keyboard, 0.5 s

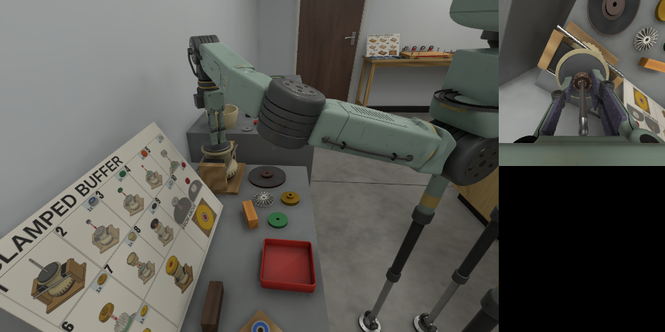R -118 309 691, 0 100 0, 46 0 -89, 30. Camera 470, -2 52 85, 100 4 0

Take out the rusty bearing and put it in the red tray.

> r73 x30
